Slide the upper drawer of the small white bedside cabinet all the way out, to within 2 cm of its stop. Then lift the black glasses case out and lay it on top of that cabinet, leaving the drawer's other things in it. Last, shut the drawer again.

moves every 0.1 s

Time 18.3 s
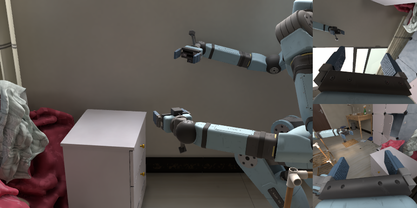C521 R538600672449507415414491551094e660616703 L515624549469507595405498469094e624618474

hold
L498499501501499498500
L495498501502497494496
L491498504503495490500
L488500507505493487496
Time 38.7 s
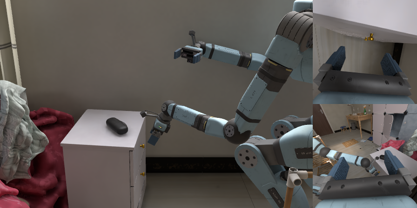C521 R538600672449507414414491551094e660616703 L502693637456590505510500600094e583644557

L538487496
L529490497
L518494498
L508498500
L503500500
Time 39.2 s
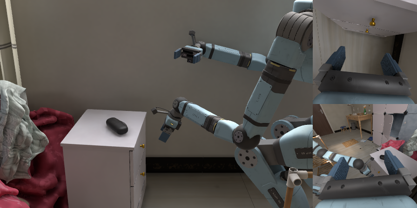C521 R538600672449507414414491551094e660616703 L513689636456590505510500600094e590648551

hold
L500500500
hold
hold
hold
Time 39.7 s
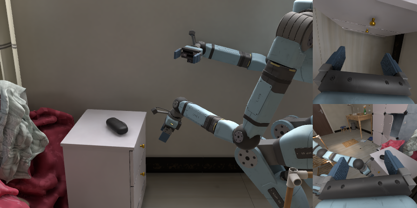C521 R538600672449507415414491551094e660616703 L513689636456590504510500600094e591648551

hold
hold
hold
hold
hold
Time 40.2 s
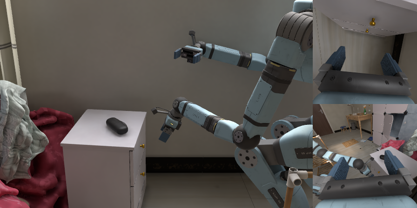C521 R538600672449507415414491551094e660616703 L513689636456590504510500600094e591648551

done
